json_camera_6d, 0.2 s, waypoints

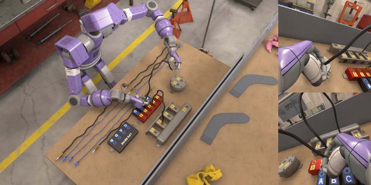R 52 42 1801, 67 -17 73, 64 64 -44, 0, tips 18 38 105, 19 56 107, 6 44 63, -10 43 56. L 228 -152 1900, -39 90 19, -85 -43 30, 0, tips 18 -37 105, 19 -55 107, 7 -44 63, -10 -42 56. Base. Camera 1639, -3 -55 -84
{"right": {"position": [0.052, 0.042, 1.801], "rotation": [0.389, -0.753, -0.531, 0.635, 0.637, -0.437], "gripper": 0.000, "thumb": [0.018, 0.038, 0.105], "index": [0.019, 0.056, 0.107], "middle": [0.006, 0.044, 0.063], "ring": [-0.010, 0.043, 0.056]}, "left": {"position": [0.228, -0.152, 1.900], "rotation": [-0.355, 0.043, -0.934, -0.852, -0.427, 0.304], "gripper": 0.000, "thumb": [0.018, -0.037, 0.105], "index": [0.019, -0.055, 0.107], "middle": [0.007, -0.044, 0.063], "ring": [-0.010, -0.042, 0.056]}, "base": [0.000, 0.000, 0.000]}

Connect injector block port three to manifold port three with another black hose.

{"right": {"position": [0.060, 0.053, 1.791], "rotation": [0.366, -0.740, -0.565, 0.622, 0.646, -0.443], "gripper": 0.000, "thumb": [0.022, 0.064, 0.086], "index": [0.025, 0.030, 0.086], "middle": [0.006, 0.044, 0.063], "ring": [-0.010, 0.042, 0.056]}, "left": {"position": [0.207, -0.125, 1.873], "rotation": [-0.306, 0.001, -0.952, -0.874, -0.396, 0.281], "gripper": 0.000, "thumb": [0.022, -0.063, 0.087], "index": [0.025, -0.030, 0.087], "middle": [0.007, -0.044, 0.064], "ring": [-0.010, -0.042, 0.057]}, "base": [0.000, 0.000, 0.000]}
